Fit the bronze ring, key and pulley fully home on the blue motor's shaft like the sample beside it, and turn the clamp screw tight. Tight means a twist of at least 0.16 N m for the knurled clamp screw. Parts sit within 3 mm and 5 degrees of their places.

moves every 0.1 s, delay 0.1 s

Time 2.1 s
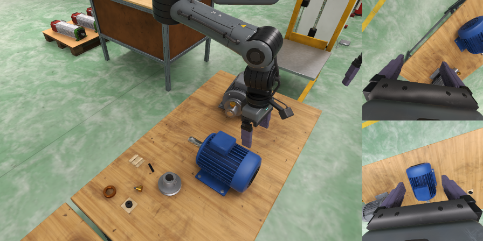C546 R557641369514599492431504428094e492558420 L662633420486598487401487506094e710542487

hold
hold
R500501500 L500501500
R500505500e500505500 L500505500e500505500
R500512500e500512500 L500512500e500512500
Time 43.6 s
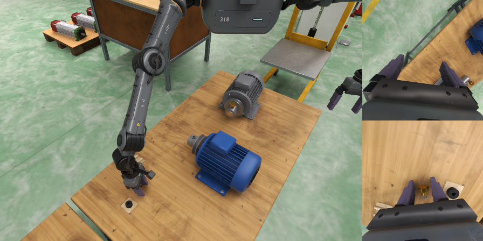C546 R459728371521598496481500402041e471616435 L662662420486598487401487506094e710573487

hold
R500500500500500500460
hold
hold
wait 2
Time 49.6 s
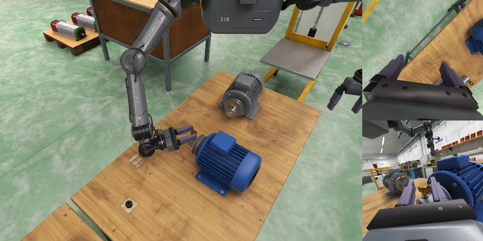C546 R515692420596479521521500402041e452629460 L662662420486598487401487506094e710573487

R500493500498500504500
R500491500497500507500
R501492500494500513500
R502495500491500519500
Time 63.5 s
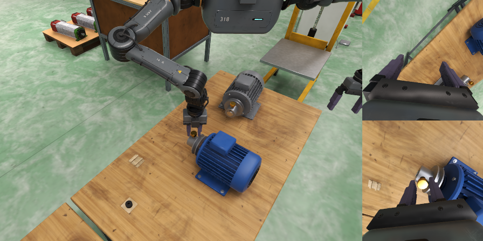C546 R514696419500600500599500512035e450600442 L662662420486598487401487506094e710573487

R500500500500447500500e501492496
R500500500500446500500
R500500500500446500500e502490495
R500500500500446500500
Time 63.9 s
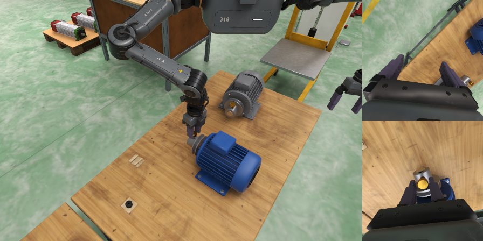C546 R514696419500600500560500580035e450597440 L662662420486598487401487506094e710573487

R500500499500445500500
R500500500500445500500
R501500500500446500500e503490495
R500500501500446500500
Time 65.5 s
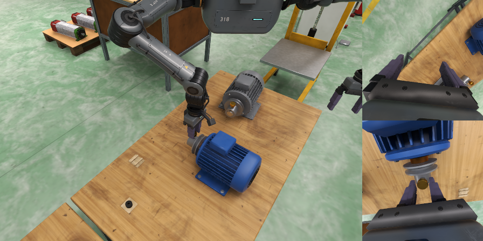C546 R514696419500600500455500411035e456582433 L662663420486598487401487506094e710573487

R500500500500446500500e498501501
R500500500500446500500
R500500499500446500500e498501501
R500500500500449500500
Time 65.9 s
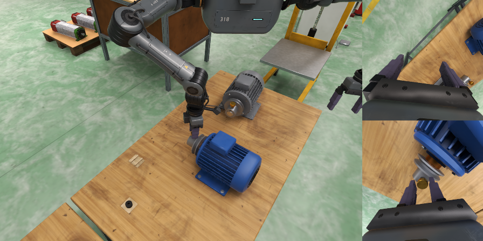C546 R514695419500600499535499406035e456582433 L662662420486598487401487506094e710573487

R500501501500468500500
R500500499500489500500
R500500500
hold
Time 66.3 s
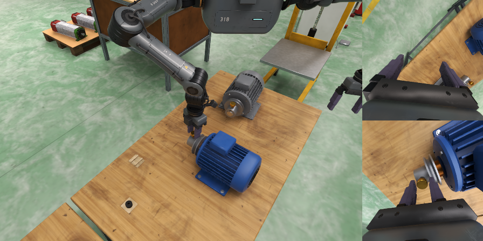C546 R514696419500600500560500420035e457581433 L662662420486598487401487506094e710573487

R500500500500500500466
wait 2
R500500500500501500500
R500500500500505500500
R500500500500523500500
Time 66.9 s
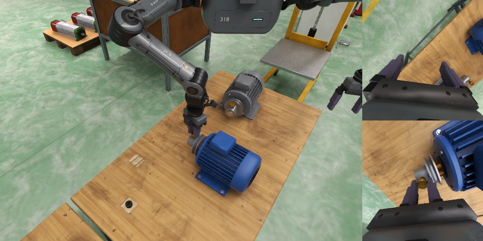C546 R514696419500600500558500418026e456581433 L662662420486598487401487506094e710573487

R500500500500543500500
R501500500500552500500
R501500500500555500500
R500500500500555499500
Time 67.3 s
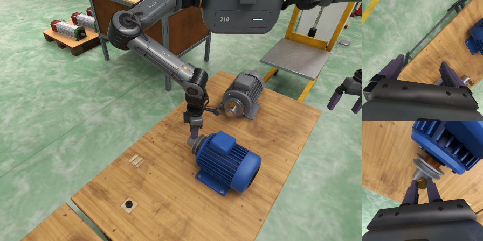C546 R514696419500600500489500401026e454586435 L662663420486598487401487506094e710573487

R500500500500555499500
R500500500500554500500
R500499500500554500500e496507504
R500499499500554500500
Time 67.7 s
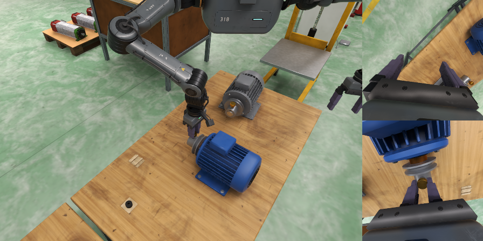C546 R514696419500600500419500441026e452591437 L662662420486598487401487506094e710573487

R500499499500554500500
R500499499500554500500
R500499499500555500500e499507503
R500499499500555500500
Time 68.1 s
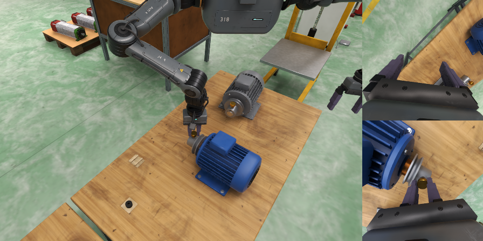C546 R514696419500600501402500520026e451594439 L662662420486598487401487506094e710573487

R500499500499554500500
R500499500499554500500
R500499499500555500500
R500499499500554500500e500505502
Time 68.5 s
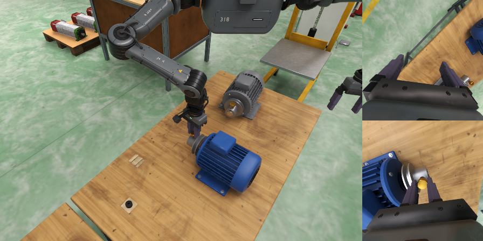C546 R514696419500600500448500585026e450599441 L662662420486598487401487506094e710573487

R500499499500554500500
R500499499500555500500e499503502
R500499500500555500500e500497499
R500499500500554500500
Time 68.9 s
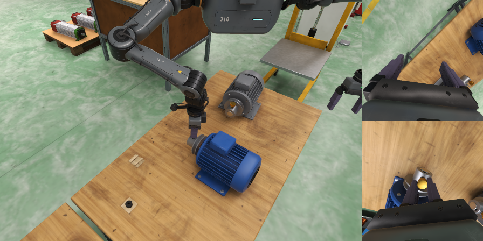C546 R514696419500600500528500596026e450599441 L662662420486598487401487506094e710573487

R500499500500554500500e499504502
R500499500500555500500e500498499
R500499500500555500500e500495498
R500499500500554500500
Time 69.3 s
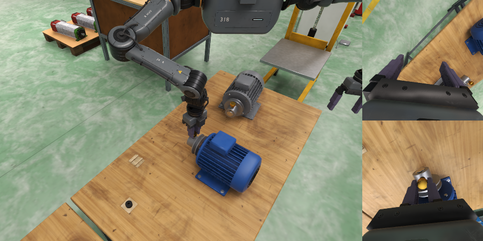C546 R514696419500600500589500545026e450599441 L662662420486598487401487506094e710573488

R500499500500550500500
R500499500500532500500
hold
hold
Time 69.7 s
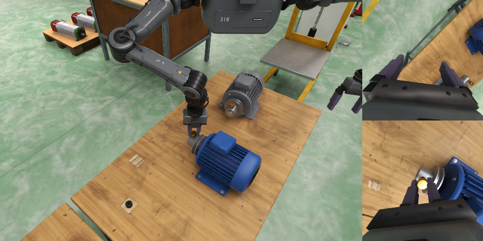C546 R514696419500600500600500498026e450602442 L662662420486598487401487506094e710573488

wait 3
R500498500
hold
hold
R501498499500500499510
R501498499500500499508
R500498500
R500498500500496500500
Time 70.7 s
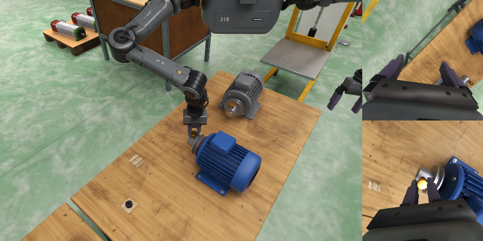C546 R514696419500600500600500498026e450602442 L662662420486598487401487506094e710573488

R500498500500477500500
R500500500500457500500e499492497
R500501500500447499500
R500500500500446500500
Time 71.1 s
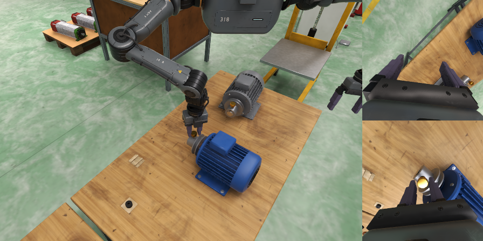C546 R514695419500600500591500541034e450599441 L662663420486598487401487506094e710574488

R500500501500446500500e501491496
R500500500500446500500
R499500499500446500500
R500500500500445500500e503490495
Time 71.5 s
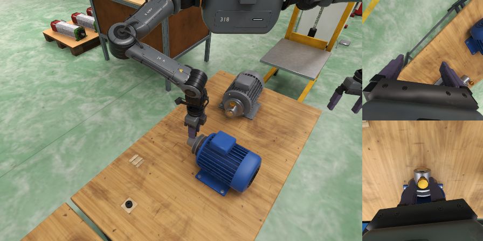C546 R514695419500600500532500595034e451596439 L662663420486598487401487506094e710573488

R500500501500445500500
R500499500500446499500
R500500500500446500500
R500500500499445500500e502490496
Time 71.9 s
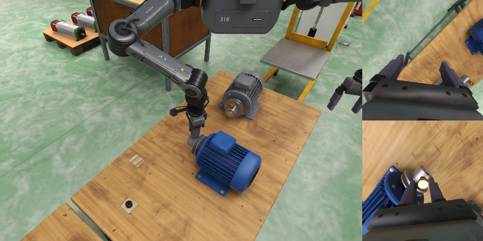C546 R514695419500600500452500588034e452592438 L662663420486598487401487506094e710573488

R500500500500445500500
R500499500500446500500
R500500500500446500500e504488495
R500500500500445500500
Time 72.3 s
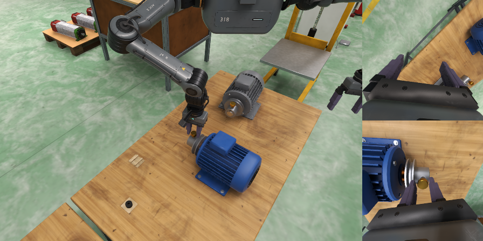C546 R514695419500600500401500513034e453587435 L662662420486598487401487506094e710573488

R500500499500446500500
R500500500500446500500
R500500500500445500500e504490496
R500500500500445499500
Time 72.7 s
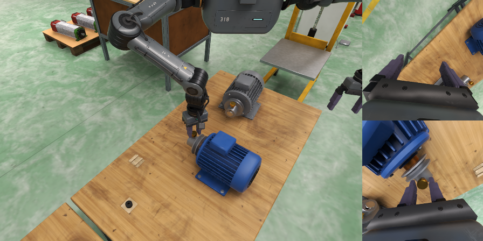C546 R514695419500600500417500444034e455583434 L662663420486598487401487506094e710573488

R500500500500446500500e500496499
R500500500500446500500 Le500498500
R500500500500445500500e503495498
R500499500500446500500e499501501
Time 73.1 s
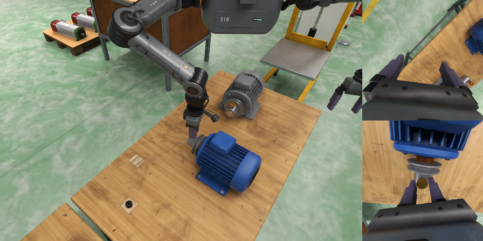C546 R514695419500600500485500401034e456581433 L662663420486598487401487506094e710573487

R500500500500446500500
R499501500500449500500
R500500499500468500500
R500499500500489500500
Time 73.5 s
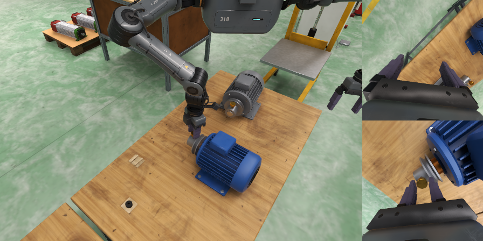C546 R514695419500600500557500418034e457580432 L662663420486598487401487506094e710573487

hold
hold
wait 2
R500501500
hold
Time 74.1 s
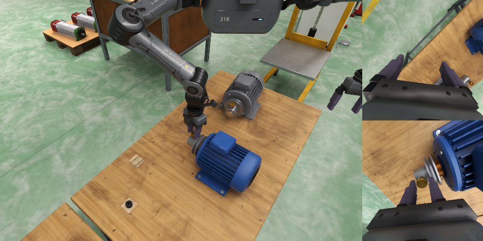C546 R514695419500600500560500420034e457580432 L662662420486598487401487506094e710573487

hold
hold
R500500500500500500466
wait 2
R500500500500504500500
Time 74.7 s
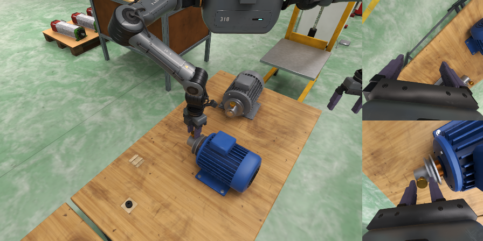C546 R514696419500600500560500420027e457580432 L662662420486598487401487506094e710573487

R501500500500523500500
R500500500500544500500
R500500500500553500500
R500500499500554500500
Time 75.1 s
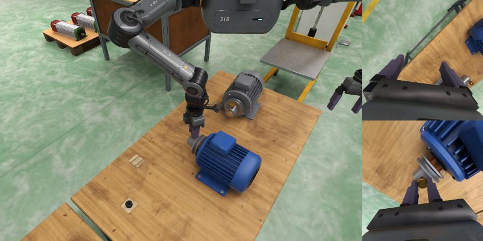C546 R514695419500600500499500400026e455584434 L662663420486598487401487506094e710573487

R500500499500554500500e497508503
R500500499500555500500
R501500500500555500500
R501500499500554500500
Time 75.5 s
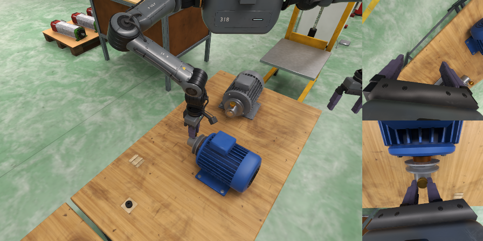C546 R514696419500600500433501426026e453588436 L662663420486598487401487506094e710573487

R500500499500554500500
R500500499499554500500e497508504
R500500499499554501500
R500500499500555501500
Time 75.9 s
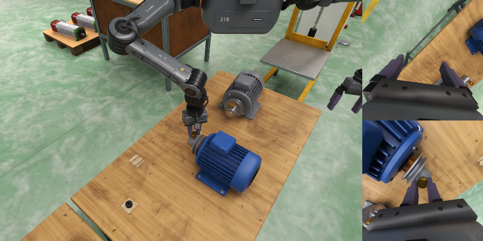C546 R514696419501600500400501498026e451592438 L662662420486598487401487506094e710573487

R500500499500555500500
R500500499500554500500e499507503
R500500500500554500500
R500500500500555500500
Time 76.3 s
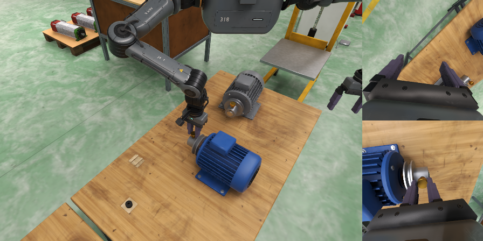C546 R514696419500600500431500573026e450596440 L662662420486598487401487506094e710573487

R500500500500554500500
R500500500500554500500e498505503
R499500500500555500500
R499500500500555500500
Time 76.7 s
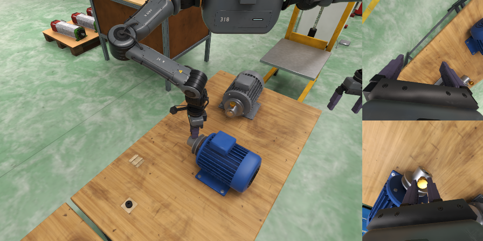C546 R514696419500600500507500600026e450599441 L662662420486598487401487506094e710573487

R499499500500554500500e500499500
R500499500500554500500
R500499500500554500500e499501501
R500499500500555500500e501498499
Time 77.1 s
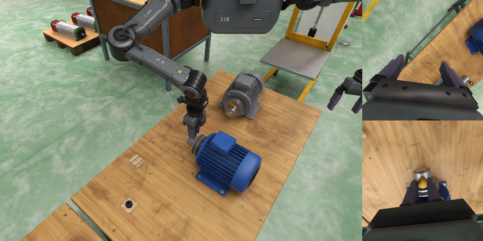C546 R514696419500600500578500563026e449600442 L662662420486598487401487506094e710573487

R500499500500555500500e501496498
R501499500500550500500
R501499500500532500500
hold
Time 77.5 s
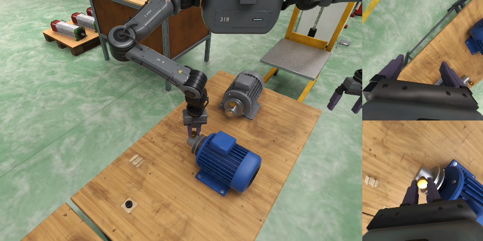C546 R514696419499600500600501500026e450600441 L662663420486598487401487506094e710573487

hold
R501499500500500499500
R501499500500500499510
R501499500500500499508
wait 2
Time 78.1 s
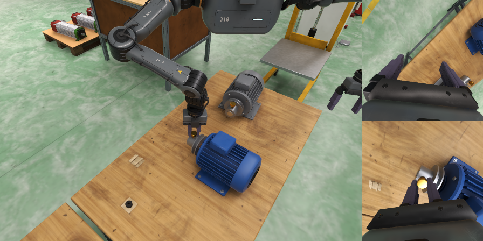C546 R514696419500600500600500498036e450600442 L662662420486598487401487506094e710573487

R499500500500496500500
R499501500500477500500
R500501500500456500500e501492496
R500500500500447500500
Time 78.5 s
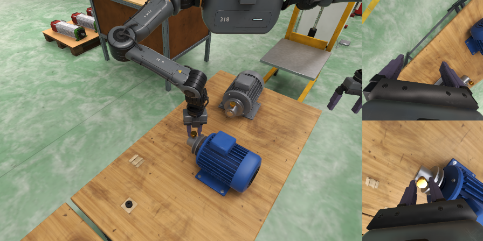C546 R514696419500600500598500522034e450599441 L662663420486598487401487506094e710573487

R500499500500446500500
R500500500500446500500e502491496
R500500500500446500500
R500500500500446500500
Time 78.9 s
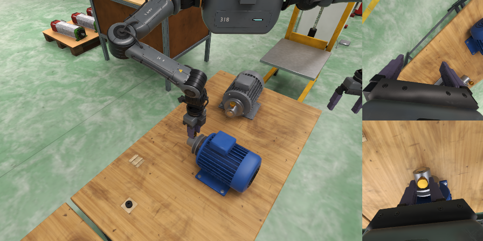C546 R514696419500600500541500591034e451595439 L662662420486598487401487506094e710573487

R500500500500446500500e503490495
R500500500500446500500
R500500500500446500500
R500500501500445500500
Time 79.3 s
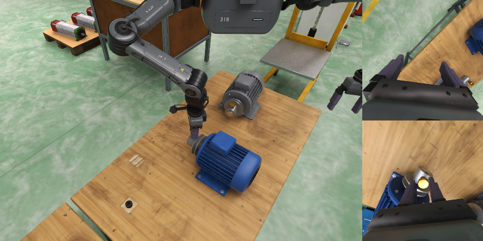C546 R514696419500600500471500596034e452591437 L662662420486598487401487506094e710573487

R500500500500446500500e504489495
R500500500500446500500
R500499499499446500500
R500500500500446500500e504488495
